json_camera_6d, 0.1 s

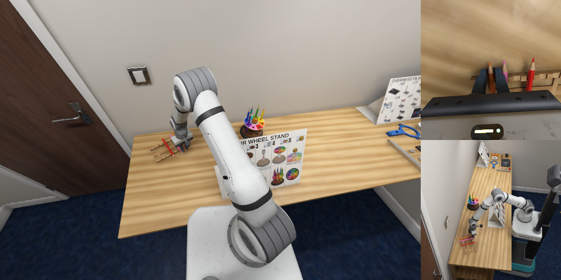R -155 49 933, 0 63 78, -82 45 -36, 17. Base. Camera 784, 0 -62 -78
{"arm": {"position": [-0.155, 0.049, 0.933], "rotation": [0.571, 0.640, -0.514, -0.821, 0.446, -0.356], "gripper": 0.017}, "base": [0.000, 0.000, 0.000]}

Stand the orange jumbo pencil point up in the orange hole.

{"arm": {"position": [-0.155, 0.050, 0.932], "rotation": [0.571, 0.640, -0.515, -0.821, 0.446, -0.356], "gripper": 0.000}, "base": [0.000, 0.000, 0.000]}
